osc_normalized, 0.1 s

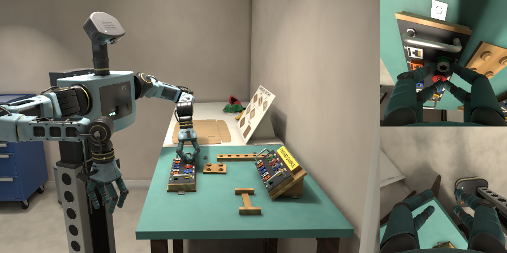R 364 -390 111, 0 0 -100, -99 11 0, 38, tips 18 -27 131, 19 27 131, -19 26 131, -19 -26 131. L 360 150 56, 19 -26 -95, 81 58 0, 19, tips 19 17 130, 19 -18 131, -19 -6 126, -19 6 126. Base. Camera 951 -1045 561, -42 87 -26, 90 43 -3

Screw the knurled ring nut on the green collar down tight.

[0.000, 0.000, 0.000, 0.000, 0.000, 0.000, 0.32, 0.000, 0.000, 0.000, 0.000, 0.000, 0.000, 0.000, 0.000, 0.000, 0.000, 0.000, 0.000, -0.019, -0.002, 0.000, 0.001, -0.002, -0.337, 0.93, 0.000, 0.000, 0.000, 0.000, 0.000, 0.000, 0.000, 0.000, 0.000, 0.000, 0.006, 0.007, 0.000, 0.000, 0.000]
